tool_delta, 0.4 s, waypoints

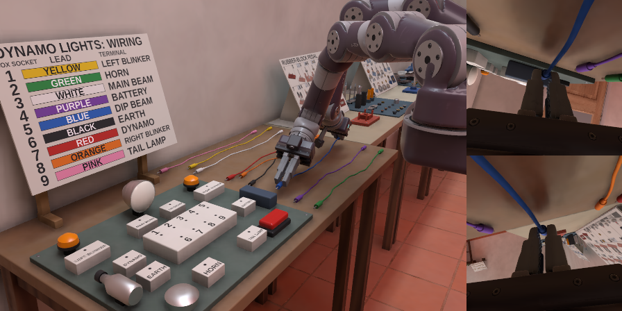R 370 425 1391, 40 59 71, -84 -8 54, 10. L 127 424 994, -42 57 -70, 89 10 -45, 11. Base. Camera 468, 0 34 94, 100 0 0

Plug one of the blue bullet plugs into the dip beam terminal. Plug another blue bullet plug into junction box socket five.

R485496451497509551490 L458483493512514452490 B500500500
